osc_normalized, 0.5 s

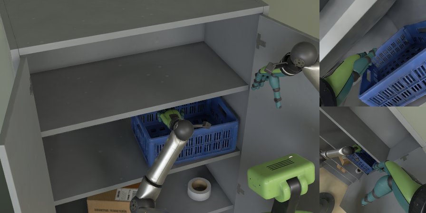R 319 -1 530, 0 0 -100, 93 36 0, 96, tips 15 -12 123, 21 106 124, 4 106 125, -13 107 122, -28 104 102. L 622 259 193, 44 12 -89, -88 -10 -46, 0, tips 65 -96 80, 23 -80 105, 4 -84 111, -13 -78 106, -32 -69 91. Camera -862 481 1357, 81 -10 -58, -12 -99 0

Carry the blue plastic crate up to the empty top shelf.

[0.000, 0.000, 0.000, 0.000, 0.000, 0.000, -1.00, 0.000, 0.000, 0.000, 0.000, 0.000, 0.000, 0.000, 0.000, 0.000, 0.000, 0.000, 0.000, 0.000, 0.000, 0.000, 0.456, 0.154, -0.121, -0.283, -0.056, 0.178, 1.00, 0.000, 0.000, 0.000, 0.000, 0.000, 0.000, 0.000, 0.000, 0.000, 0.000, 0.000, 0.000, 0.000, 0.000, 0.000]
